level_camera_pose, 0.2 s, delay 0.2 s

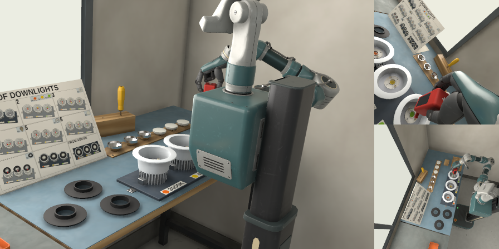R 117 406 1544, 3 100 4, -97 2 25, 36, tips 15 18 124, 23 69 125, 6 69 126, -10 43 56, -22 42 50. Base. Camera 664, 3 33 94, 100 -9 0
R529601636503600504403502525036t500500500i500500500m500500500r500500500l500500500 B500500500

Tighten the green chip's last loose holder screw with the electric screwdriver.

R530603636503600504403502525021t502532491i498484495m499485494l501500500
